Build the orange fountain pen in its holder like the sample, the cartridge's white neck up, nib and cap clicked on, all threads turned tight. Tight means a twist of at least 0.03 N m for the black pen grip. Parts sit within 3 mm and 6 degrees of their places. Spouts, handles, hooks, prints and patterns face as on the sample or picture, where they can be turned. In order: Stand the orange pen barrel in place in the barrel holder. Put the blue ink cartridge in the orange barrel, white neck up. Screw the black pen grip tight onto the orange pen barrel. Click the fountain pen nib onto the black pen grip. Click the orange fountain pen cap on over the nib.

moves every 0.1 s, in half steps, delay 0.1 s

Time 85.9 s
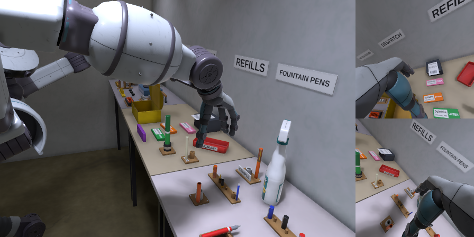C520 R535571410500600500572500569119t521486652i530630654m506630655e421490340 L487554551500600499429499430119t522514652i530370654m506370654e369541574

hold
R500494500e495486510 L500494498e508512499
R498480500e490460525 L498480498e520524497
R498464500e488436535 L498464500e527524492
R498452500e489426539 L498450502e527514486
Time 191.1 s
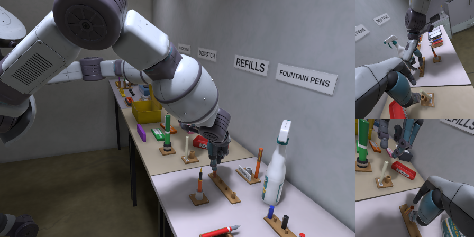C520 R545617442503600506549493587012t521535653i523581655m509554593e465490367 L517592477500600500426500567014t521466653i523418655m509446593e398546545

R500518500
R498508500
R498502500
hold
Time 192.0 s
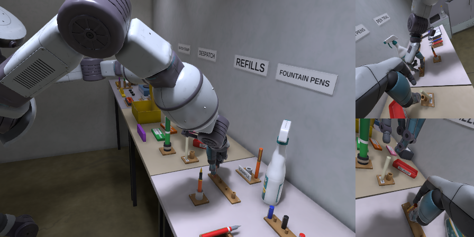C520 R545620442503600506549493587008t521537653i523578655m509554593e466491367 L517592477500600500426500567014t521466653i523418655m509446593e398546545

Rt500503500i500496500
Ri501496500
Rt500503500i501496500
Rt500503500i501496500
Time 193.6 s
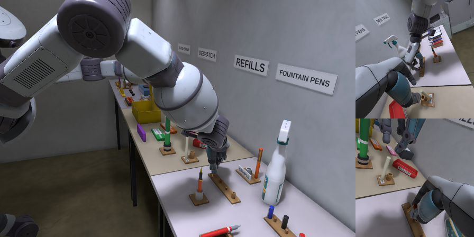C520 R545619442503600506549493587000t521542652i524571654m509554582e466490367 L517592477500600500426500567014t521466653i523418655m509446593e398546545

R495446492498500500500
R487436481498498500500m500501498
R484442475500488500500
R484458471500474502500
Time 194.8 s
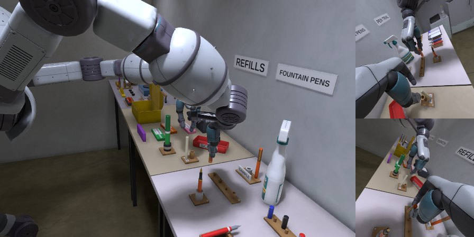C520 R537593428500600507496493600001t521542652i524571654m509556579e456482359 L517592477500600500426500567014t521466653i523418655m509446593e398546545

R488470475500464500500
R486470475500464502500
R484476471500464502500
R484484467500464502500
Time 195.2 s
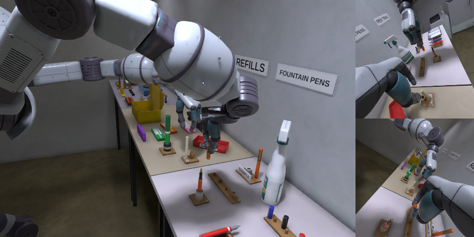C520 R533586422498600508470492595001t521542652i524571654m509556579e456483357 L517592477500600500426500567014t521466653i523418655m509446593e398546545

R482494465500464502500
R480502465500466502500
R480506465500474500500
R484506469498484500500
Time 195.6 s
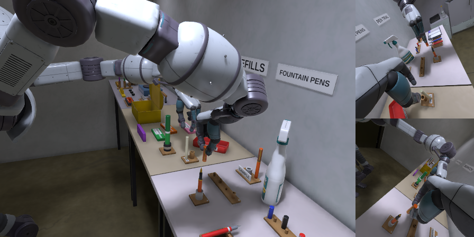C520 R529586414496600508449492586001t521542652i524571654m509556579e456486354 L517592477500600500426500567014t521466653i523418655m509446593e398546545

R489504481
hold
R500500500
hold
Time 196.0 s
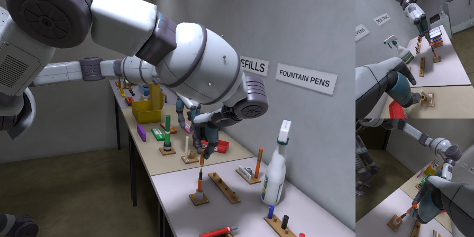C520 R527586412496600507447492584001t521542652i524571654m509556579e455486353 L517592477500600500426500567014t521466653i523418655m509446593e398546545

hold
hold
R500500500
R500504502502506500500
R500508504502512500500
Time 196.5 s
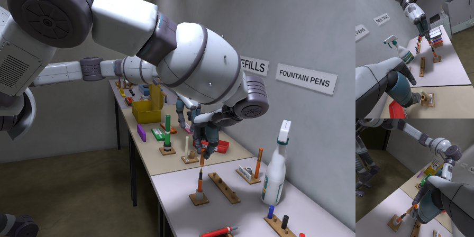C520 R527586412496600507447492584001t521542652i524571654m509556579e455486353 L517592477500600500426500567014t521466653i523418655m509446593e398546545

R500510502502514502500
R500510502502512500500
R500512502502506500500
R500512502502502500500
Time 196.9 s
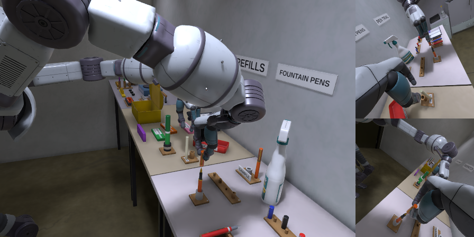C520 R527588413496600508455491589001t521542652i524571654m509556579e455486351 L517592477500600500426500567014t521466653i523418655m509446593e398546545

R500512500
R500510500
R500510500
R500510500
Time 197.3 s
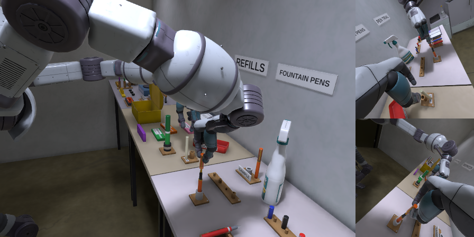C520 R528591413496599509455490589001t521542652i524571654m509556579e455488351 L517592477500600500426500567014t521466653i523418655m509446593e398546545

R500512500
R500512500
R500510500
R500510500
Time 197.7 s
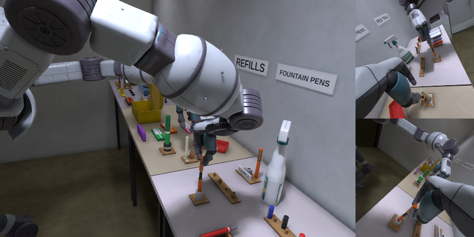C520 R527593413496599509455490589001t521542652i524571654m509556579e456489350 L517592477500600500426500567014t521466653i523418655m509446593e398546545

R500510500
R500512500
R500512500
R500500500
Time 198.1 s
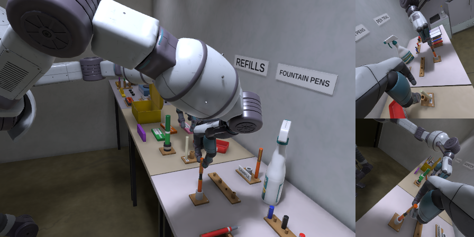C520 R528595413496600509455490589001t521542652i524571654m509556579e457490350 L517592477500600500426500567014t521466653i523418655m509446593e398546545

hold
hold
hold
hold
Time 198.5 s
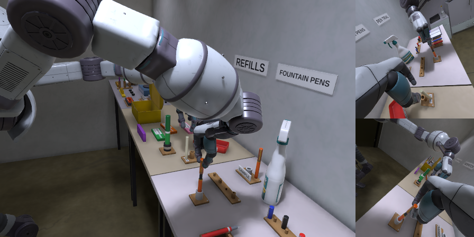C520 R527595413496600509455490589001t521542652i524571654m509556579e457490350 L517592477500600500426500567014t521466653i523418655m509446593e398546545

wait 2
R500502500
R500506500
R500510500
R500512500
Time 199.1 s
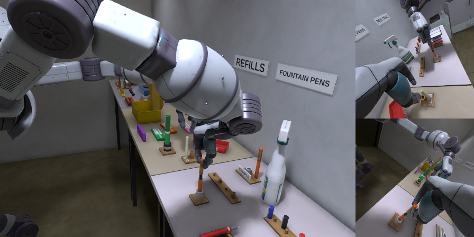C520 R528596413496600509455490589001t521542652i524571654m509556579e457490350 L517592477500600500426500567014t521466653i523418655m509446593e398546545

R500512500
R500510500
R500510500
R500510500
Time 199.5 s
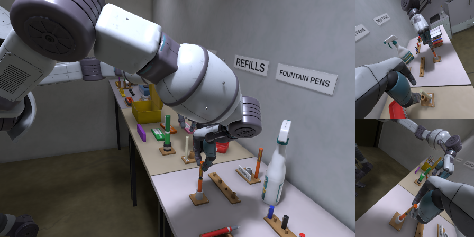C520 R528599413496599509455490589001t521542652i524571654m509556579e458491350 L517592477500600500426500567014t521466653i523418655m509446593e398546545

R500510500
R500510500
hold
hold
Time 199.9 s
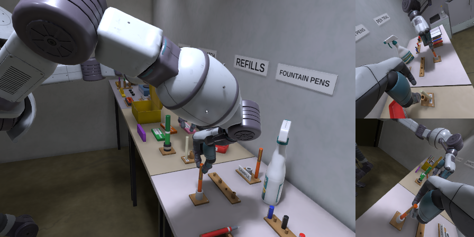C520 R528601413496599509455490589001t521542652i524571654m509556579e458492350 L517592477500600500426500567014t521466653i523418655m509446593e398546545

hold
hold
Rt501504499i500496499
Rt500501500i500499500
Rt500499500i500501500
